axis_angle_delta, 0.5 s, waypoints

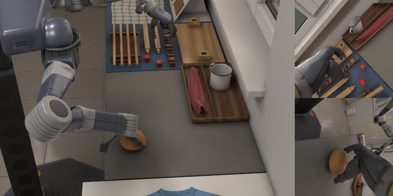R 282 -271 41, 48 13 -87, -25 97 0, 96, tips 15 -12 123, 24 106 124, 6 107 126, -10 40 66, -22 39 60. L 565 176 134, 0 1 -100, -90 44 0, 49, tips 15 -15 124, 24 -79 125, 6 -79 125, -10 -40 66, -21 -39 60. Base. Camera -55 -1379 1155, 26 73 -63, 94 -34 0

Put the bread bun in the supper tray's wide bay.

right position: 0.0 0.0 -1.8; rotation: -0.21 -0.03 -0.98 0.5; thumb: 0.0 0.0 0.1; index: 0.0 0.0 0.0; middle: 0.0 0.0 0.0; ring: 0.0 0.0 0.0; little: 0.0 0.0 0.0
left position: 0.0 0.1 -0.1; rotation: 0.04 0.33 -0.94 0.7; gripper: 5.0; thumb: 0.0 0.0 0.0; index: 0.0 0.0 0.0; middle: 0.0 0.0 0.0; little: 0.0 0.0 0.0
base: 0.0 0.0 0.0
